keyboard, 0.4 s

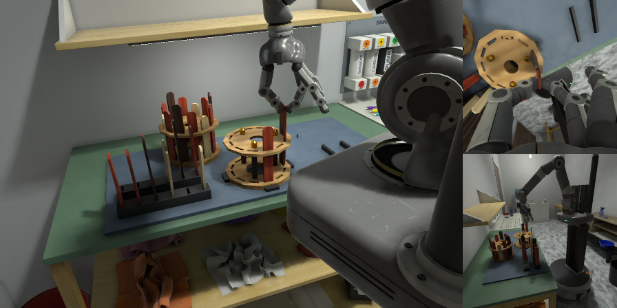R 127 296 840, 8 100 -3, 97 -8 -22, 0, tips 0 -14 175, 30 94 176, 0 10 177, -30 100 174. Base. Camera 521, -3 46 89, 100 6 0

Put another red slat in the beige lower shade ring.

> f29 x1
